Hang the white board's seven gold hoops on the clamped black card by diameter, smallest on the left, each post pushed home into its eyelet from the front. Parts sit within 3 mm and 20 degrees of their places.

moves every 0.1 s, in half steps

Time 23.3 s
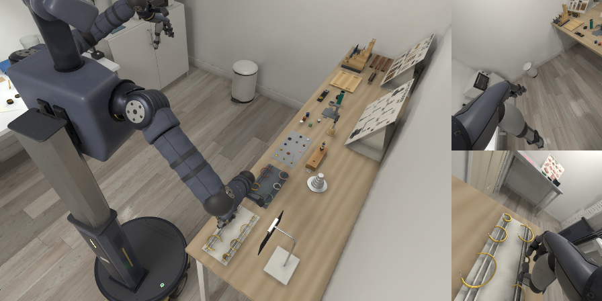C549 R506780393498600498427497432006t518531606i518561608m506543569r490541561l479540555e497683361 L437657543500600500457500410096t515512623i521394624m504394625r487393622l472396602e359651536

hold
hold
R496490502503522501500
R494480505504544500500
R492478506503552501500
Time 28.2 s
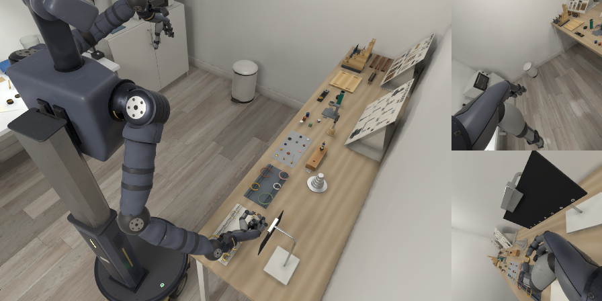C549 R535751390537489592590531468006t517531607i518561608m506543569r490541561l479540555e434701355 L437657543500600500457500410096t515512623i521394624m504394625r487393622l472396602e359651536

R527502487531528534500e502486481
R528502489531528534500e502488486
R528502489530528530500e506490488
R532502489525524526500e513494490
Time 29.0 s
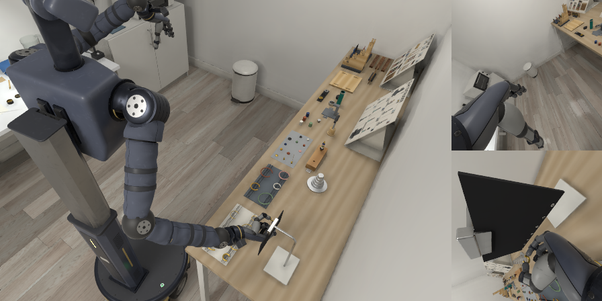C549 R549751384567479571561569463006t517531607i518561608m506543569r490541561l479540555e440697350 L437657543500600500457500410096t515512623i521394624m504394625r487393622l472396602e359651536

Re504500498
hold
hold
R501502497502500499500
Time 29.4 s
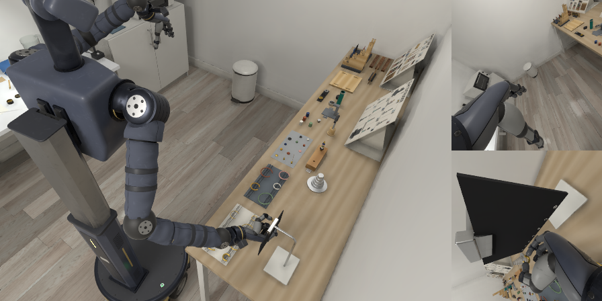C549 R550751383567479571561570462006t517531607i518561608m506543569r490541561l479540555e440697349 L437657543500600500457500410096t515512623i521394624m504394625r487393622l472396602e359651536

R502504495504500498500
R502504495504500500500
R502504495504500500500
R502504495504500500500
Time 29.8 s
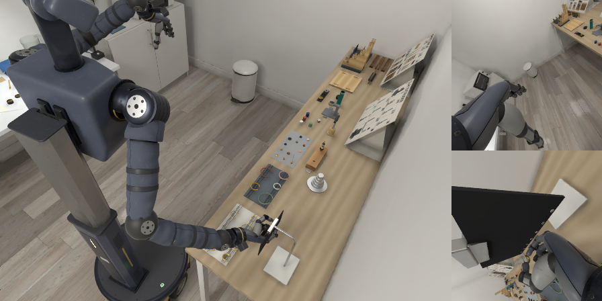C549 R551752382567477570561571464006t517531607i518561608m506543569r490541561l479540555e442697349 L437657543500600500457500410096t515512623i521394624m504394625r487393622l472396602e359651536

R502504495506500499500
hold
hold
hold
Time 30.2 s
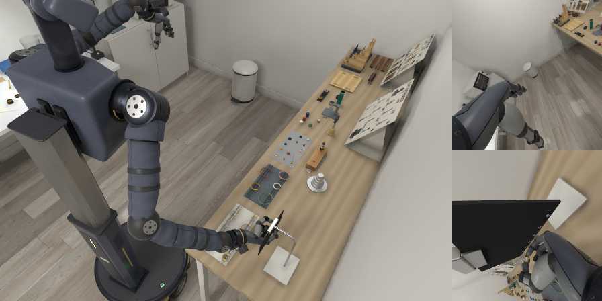C549 R551752382567475569562571466006t517531607i518561608m506543569r490541561l479540555e443697349 L437657543500600500457500410096t515512623i521394624m504394625r487393622l472396602e359651536

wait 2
R502500499
R503500496498500501500
R503500496
R503498496
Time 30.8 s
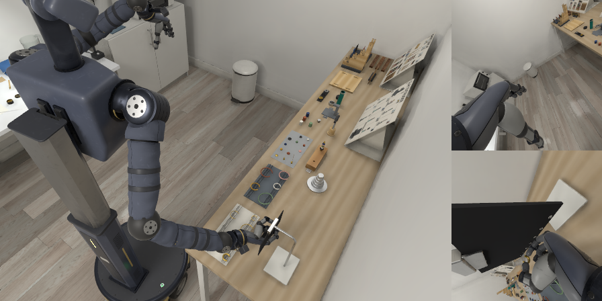C549 R552752381567475570561571466006t517531607i518561608m506543569r490541561l479540555e444697349 L437657543500600500457500410096t515512623i521394624m504394625r487393622l472396602e359651536

R504498498
R504500498
hold
hold
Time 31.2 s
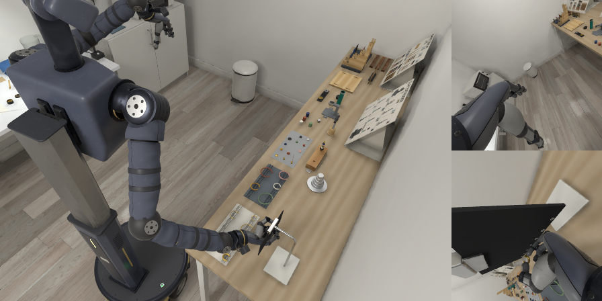C549 R552752381567475570561571466006t517531607i518561608m506543569r490541561l479540555e444697349 L437657543500600500457500410096t515512623i521394624m504394625r487393622l472396602e359651536

hold
R505500496
R508500494
R508500494
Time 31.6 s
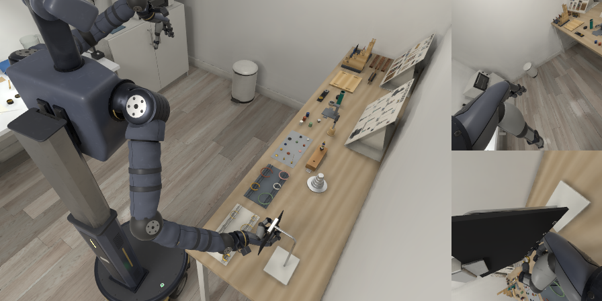C549 R553752380567475570561571466006t517531607i518561608m506543569r490541561l479540555e445696349 L437657543500600500457500410096t515512623i521394624m504394625r487393622l472396602e359651536

R506500495
R505500496
hold
R502500499
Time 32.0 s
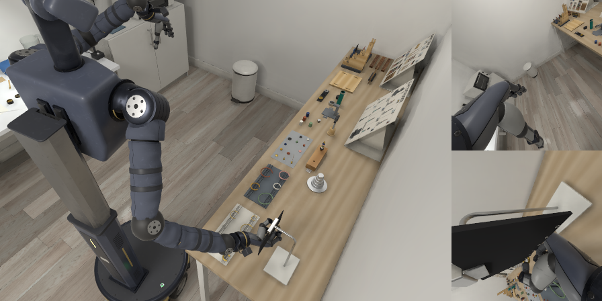C549 R554752379567475570561571466006t517531607i518561608m506543569r490541561l479540555e446696348 L437657543500600500457500410096t515512623i521394624m504394625r487393622l472396602e359651536

hold
hold
Rt501500499i501497498
hold
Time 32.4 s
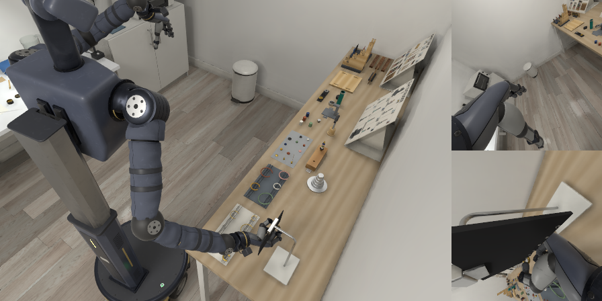C549 R554752379567475570561571466007t517531606i518561608m506543569r490541561l479540555e447696348 L437657543500600500457500410096t515512623i521394624m504394625r487393622l472396602e359651536

hold
R499500498t500501500i500499499
Ri500500501
R498500496t499499500i499502500
